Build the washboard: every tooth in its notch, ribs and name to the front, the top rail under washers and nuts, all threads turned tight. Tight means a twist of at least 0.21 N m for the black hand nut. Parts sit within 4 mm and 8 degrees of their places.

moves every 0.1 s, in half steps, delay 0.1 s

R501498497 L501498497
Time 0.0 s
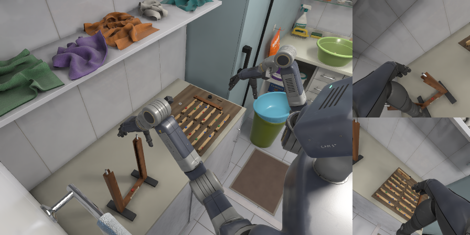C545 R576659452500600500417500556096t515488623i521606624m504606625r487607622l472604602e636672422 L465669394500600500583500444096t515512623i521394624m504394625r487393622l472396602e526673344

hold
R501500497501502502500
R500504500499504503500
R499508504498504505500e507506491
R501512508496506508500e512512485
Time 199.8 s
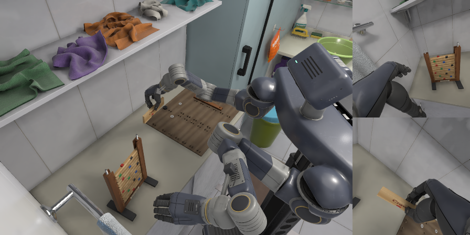C545 R475679449497600494414500551006t515536624i524556626m507557625r490542556l478542551e541683481 L502664325482592534597522491096t515512623i521394624m504394625r487393622l472396602e542646373

R490432414498494501500e459390487
R483440408e461392476
R476454405498498501500e466398466
R466466402e468406452
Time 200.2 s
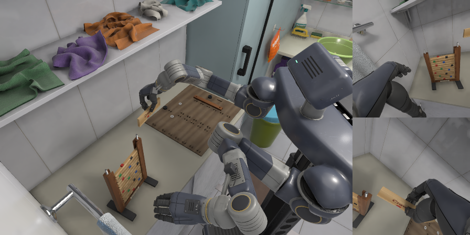C545 R471666430496600493412500548006t515536624i524556626m507557625r490542556l478542551e532658479 L502664325482592534597523491096t515512623i521394624m504394625r487393622l472396602e542646373

R457480401e471414443
R454490402e468434431
R452496403499500503500e461466416
R450498403e459486406
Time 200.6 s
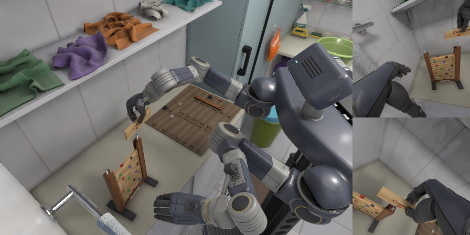C545 R461662409497600493412501548006t515536624i524556626m507557625r490542556l478542551e525639466 L502664325482592534597523491096t515512623i521394624m504394625r487393622l472396602e542646373

R450502405
R455506412
R471520438
R485530465
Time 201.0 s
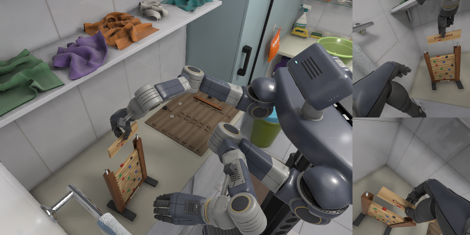C545 R451663389496600492412500548006t515536624i524556626m507557625r490542556l478542551e517637445 L502664325482592534597522491096t515512623i521394624m504394625r487393622l472396602e542647373

R495522487
hold
R503500501i499494498m499494497r500501499
hold
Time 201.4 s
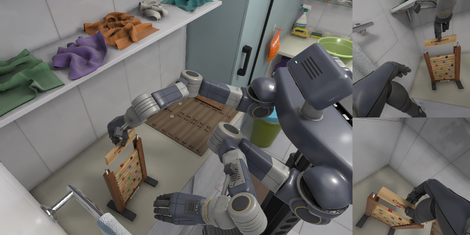C545 R449667386496600492412500548006t515536624i524556626m507557625r490542556l478542551e516640441 L502664325482592534597522491096t515512623i521394624m504394625r487393622l472396602e542646373

R502500499
R500512500498502501500
R499526503498504501500
R499530503498504501500
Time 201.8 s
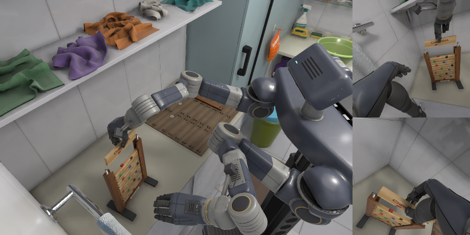C545 R449669386495600491413500549005t515536624i524556626m506557625r490543556l478542551e516640441 L503664325482592534597523491096t515512623i521394624m504394625r487393622l472396602e542646373

R501528502e496510501
R504522501
R504516499
R504510501
